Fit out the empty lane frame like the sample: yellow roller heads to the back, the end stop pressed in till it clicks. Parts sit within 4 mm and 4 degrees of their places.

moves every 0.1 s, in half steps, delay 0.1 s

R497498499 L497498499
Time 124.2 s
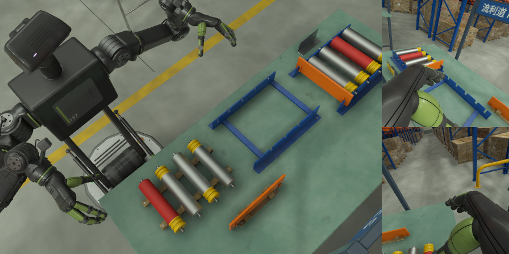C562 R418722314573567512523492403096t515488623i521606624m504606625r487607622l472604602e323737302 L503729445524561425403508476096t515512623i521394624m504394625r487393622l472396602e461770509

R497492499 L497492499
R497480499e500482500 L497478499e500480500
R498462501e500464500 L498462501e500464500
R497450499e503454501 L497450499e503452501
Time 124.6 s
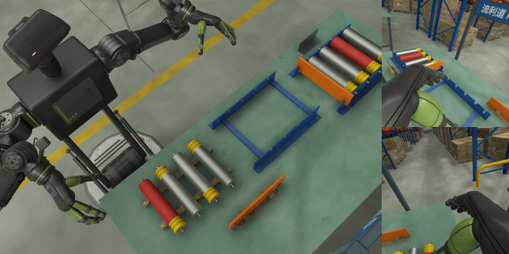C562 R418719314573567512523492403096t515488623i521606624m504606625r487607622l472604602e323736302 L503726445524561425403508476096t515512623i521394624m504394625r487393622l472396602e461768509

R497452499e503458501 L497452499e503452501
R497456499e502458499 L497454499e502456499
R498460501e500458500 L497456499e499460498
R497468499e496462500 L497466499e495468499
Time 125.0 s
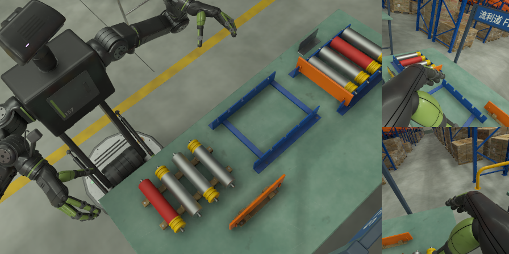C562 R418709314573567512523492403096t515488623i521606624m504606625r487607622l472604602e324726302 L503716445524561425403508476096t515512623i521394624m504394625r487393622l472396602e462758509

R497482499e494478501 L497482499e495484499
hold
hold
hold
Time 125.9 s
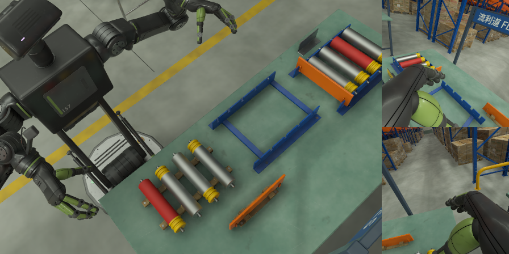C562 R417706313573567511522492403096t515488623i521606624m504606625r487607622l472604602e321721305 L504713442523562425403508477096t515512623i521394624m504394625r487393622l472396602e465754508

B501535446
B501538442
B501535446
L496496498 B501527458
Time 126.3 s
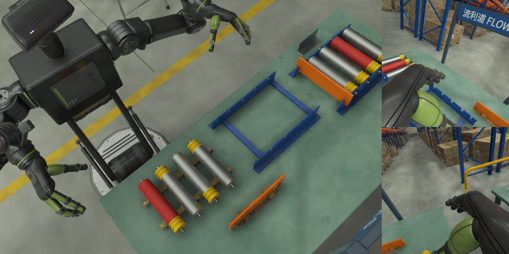C562 R411706317574567499506491401096t515488623i521606624m504606625r487607622l472604602e313721324 L517713430510561422401507493096t515512623i521394624m504394625r487393622l472396602e489754500

B500515476
hold
hold
hold
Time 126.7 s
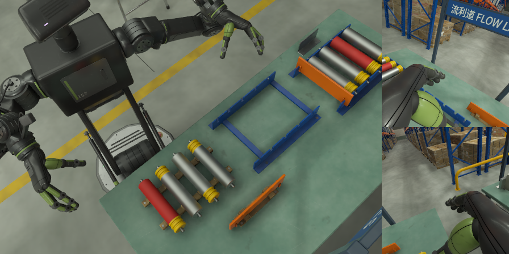C562 R408706317574567494500492400096t515488623i521606624m504606625r487607622l472604602e311721329 L521713424505561421400508499096t515512623i521394624m504394625r487393622l472396602e495753497

hold
hold
hold
hold
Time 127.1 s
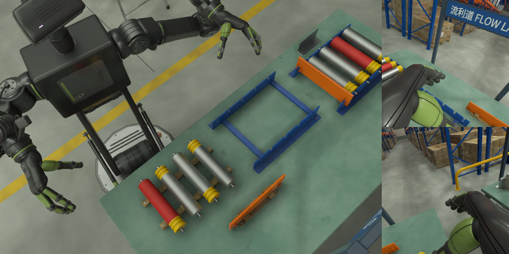C562 R407706317574567494500492400096t515488623i521606624m504606625r487607622l472604602e312721328 L520713424506561421400508499096t515512623i521394624m504394625r487393622l472396602e494753497

hold
hold
hold
Li501500500r500508501l500501501
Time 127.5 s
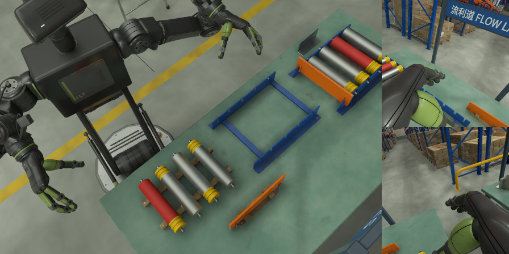C562 R407706317574567494500492400096t515488623i521606624m504606625r487607622l472604602e312721328 L520713424506561421400508499096t515512623i521394624m504394625r487393622l472396602e494753497

Li502500500m501500500r500538496l502520507
Lm502500500r502563471l505552498
Li502500500r502553450l507562471
Lr502526452l505541452
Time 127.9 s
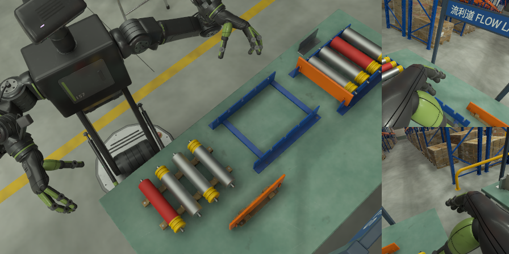C562 R407706317574567494500492400096t515488623i521606624m504606625r487607622l472604602e312721328 L520713424506561421400508499096t515512623i523395624m505394625r487434615l474420609e494753497

Lr501504473
Ll500500483
hold
L496502499t500499500m500501500r500500499l501500498
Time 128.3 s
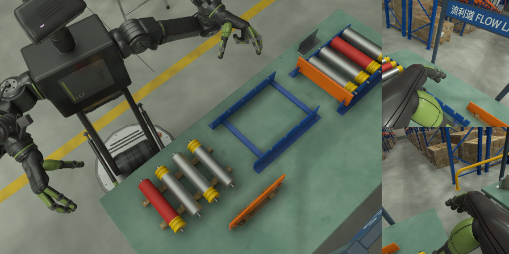C562 R407706317574567494500492400096t515488623i521606624m504606625r487607622l472604602e312721328 L520713424506561421400508499096t515512623i524395624m506394625r490460567l478462562e494753497

L493508493
L489520483501504499500t500497501i500504501m500502500r500500499l500499499
L485534473504512499500i500503501m500503500
L482546462509524497500t500495501i500505501m500505500
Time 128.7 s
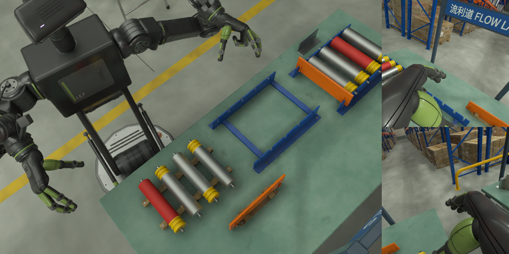C562 R407706317574567494500492400096t515488623i521606624m504606625r487607622l472604602e312721328 L519715422505562422400508500096t515511623i524396625m506395625r490460566l479461560e494755497

L479554453516540493500t500494501m500501500
L478558449518554487500t500482503i499509502m500507501r500500498l501500498
L479554450519562485500t500495501i500502500m500503500r500501500l501500500
L481552452519564482500t500484501i499508501m500510500r500500498l500500498
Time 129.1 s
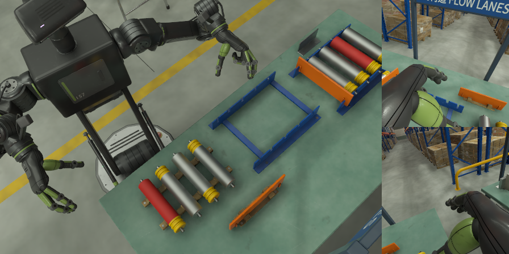C562 R407706317574567494500492400096t515488623i521606624m504606625r487607622l472604602e312721328 L515727413488570429405512528087t515502625i524402626m506399626r490460566l479461559e491760497

L481552455517566478500t500504498i500499498m500503499r500500501l500500501
L479552453513566476500t500504498i500501499m500505500
L478552452510566476500t500505498i501500499m500503500
L476552453506564475500t500498499i500505500m500505500
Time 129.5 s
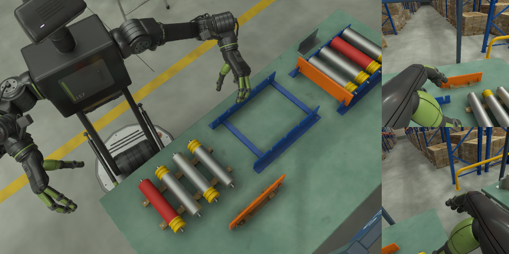C562 R407706317574567494500492400096t515488623i521606624m504606625r487607622l472604602e312721328 L510741402468582453436518575077t515498625i523406625m506407625r490460566l479461560e493758495

L476550453502564473500t500495500i500505500m501505500e521470487
L476552453497566472500t500495500i500505500m501505500
L475552455495566472500t500497500i500501500m500501500
L475552455490566473500t500486500i500506500m500506499r500500498l500500498
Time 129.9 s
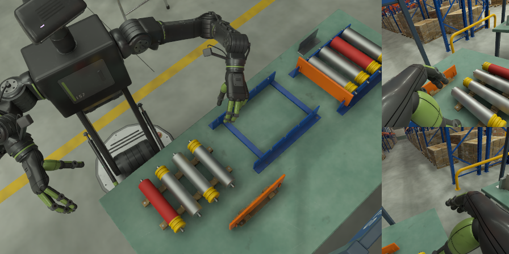C562 R407706317574567494500492400096t515488623i521606624m504606625r487607622l472604602e312721328 L506752393467589469476524594068t515494624i524411625m507412625r490460566l479461560e497753493

L478552455489564474500t500499500i500503500m500501500r500500501l501500500
L479552456485564476500t500491500i500505500m500506500r500500499l500500499
L478554457482566479500t500505500i500499500m500498501r500500501l500500501
L476558459479562481500i500499500m500498500
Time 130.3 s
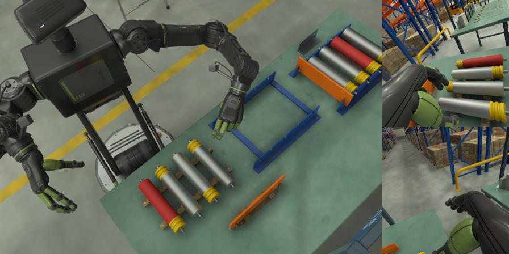C562 R407706317574567494500492400096t515488623i521606624m504606625r487607622l472604602e312721328 L502765383471593477527531591057t515488624i524415625m506416625r490460566l479461559e501756480

L476562459479558484500t500506500m500497500
L479564464483548489500
L483560472487532493500
L489548483493516496500
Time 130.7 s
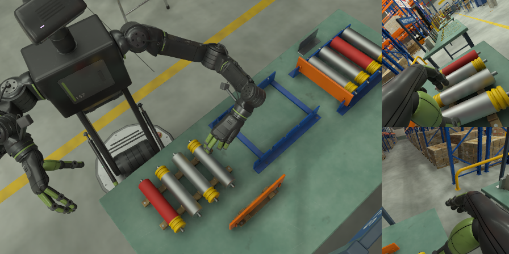C562 R407706317574567494500492400096t515488623i521606624m504606625r487607622l472604602e312721328 L498779374471593477565537566062t515491624i524415625m506414625r490460566l478461560e499765463

L496532493497506497500
L499518499
L499506501
hold
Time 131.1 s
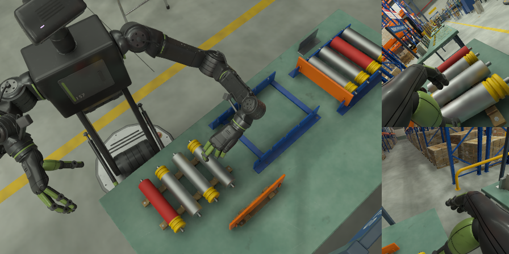C562 R407706317574567494500492400096t515488623i521606624m504606625r487607622l472604602e312721328 L496787372471593476571537560062t515492624i524415625m506414625r490460566l478461560e497769459

hold
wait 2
L497496503
L497494503
hold
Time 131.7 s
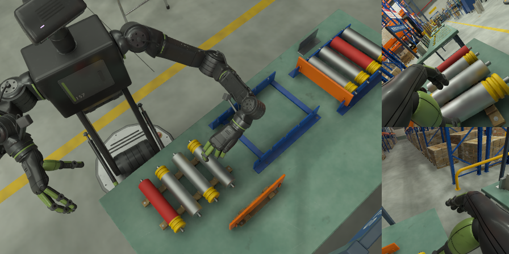C562 R407706317574567494500492400096t515488623i521606624m504606625r487607622l472604602e312721328 L496787372472593476571537560062t515492624i524415625m506414625r490460566l478461560e497769459

hold
hold
L501512499499498501500
L503528494499496501500
L496542490
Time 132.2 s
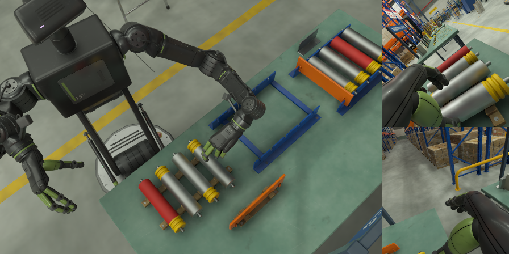C562 R407706317574567494500492400096t515488623i521606624m504606625r487607622l472604602e312721328 L497788372471593475570538560062t515492624i524415625m506414625r490460566l478461560e497769459

L486548489t500499500
L483544489t500489499i500505500m500505499r500500499l501500499
L486536491500500500500t500495500m500505500r500499500l501500500
L492524494t500495500i500505500m500505500r500500501
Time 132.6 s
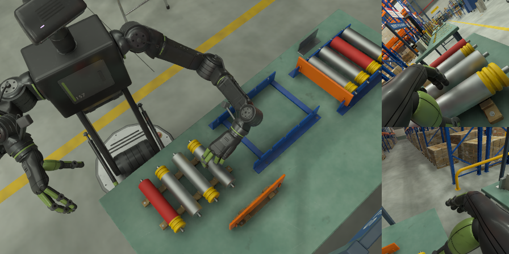C562 R407706317574567494500492400096t515488623i521606624m504606625r487607622l472604602e312721328 L495798369471592475569538561059t515489624i524416625m506415625r490460566l479461560e494773458

L494512497t500497500i500505500m500505500r500500501
L497504500i500505500m500505500
Lt500501500i500505500m500505500
Lt500492499m500504499r500500499
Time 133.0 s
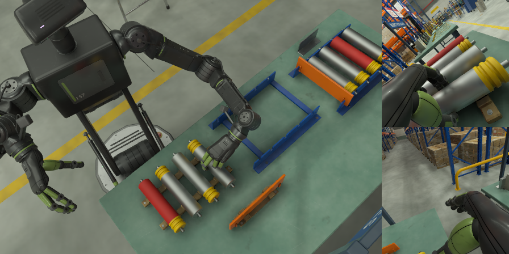C562 R407706317574567494500492400096t515488623i521606624m504606625r487607622l472604602e312721328 L494802368471592475569538561047t515484624i524422625m506422625r490460566l479461560e493774457

Lt502471493i499513497m499512496r500500497l500500498
L499498501t505454483i498522494m499520493l500500497
Lt506451480i498525493m499523492r500500497
Lt506451479i498527493m499525491r500500497l501500497
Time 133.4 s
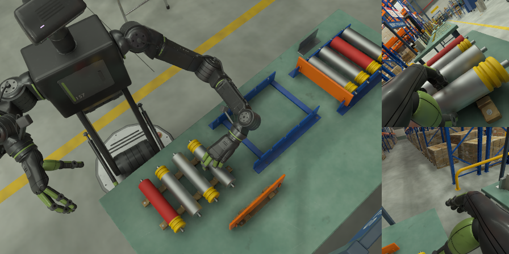C562 R407706317574567494500492400096t515488623i521606624m504606625r487607622l472604602e312721328 L494802368471592475569538561044t515482624i524424625m506423625r490460564l479461558e493774457

L499488501r500500497
L497476503t506451478r500500497l501499498
L499452501t506450478r500500497l500500498
L500430503500498500500
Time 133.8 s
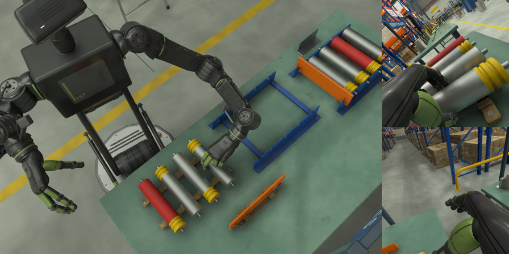C562 R407706317574567494500492400096t515488623i521606624m504606625r487607622l472604602e312721328 L494800368471593475569538561043t515483624i524425625m506425625r490460560l479460555e493774457

L504410510500486500500m500523492r500499497l500500498
L511402517499470501500
L520420526499452501500
L527444533499436501500r499499499l500499499
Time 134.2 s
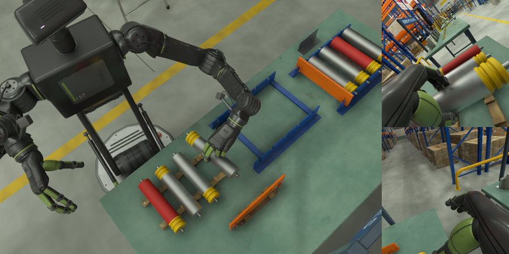C562 R407706317574567494500492400096t515488623i521606624m504606625r487607622l472604602e312721328 L496782370475592471559539571043t515482624i525425625m507424625r491459557l479460552e496770462

L529464536499430501500
L529474536497430500500
L529482533497430500500m498524491r500498499l500499499
L528486531499430501500
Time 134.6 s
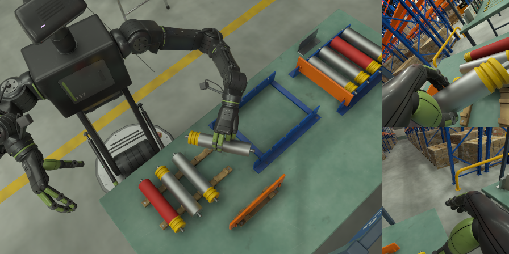C562 R407706317574567494500492400096t515488623i521606624m504606625r487607622l472604602e312721328 L504775377493592461516539591043t515482624i525425625m507424625r490459557l478459552e495764484

L529488530499430501500e474508542
L531490531497430500500e465542515
L534492531499428499500
L534492531499428499500
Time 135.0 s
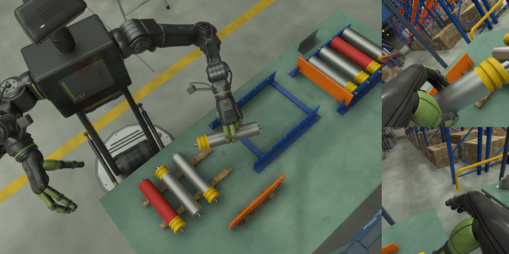C562 R407706317574567494500492400096t515488623i521606624m504606625r487607622l472604602e312721328 L512775385515592463465540584043t515483624i525425625m506425625r490457556l478458551e488769493

L537490531499426499500
L534494531500426500500
L532494530501428501500
L532494530501428501500
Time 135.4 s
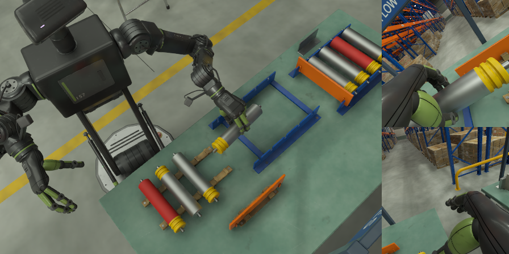C562 R407706317574567494500492400096t515488623i521606624m504606625r487607622l472604602e312721328 L519774391531591473431541559043t515483624i525425625m506425625r490457556l478458551e484776487

L535494530501428501500
L537494529501428501500
L537496529501428501500
L532496527501430504500
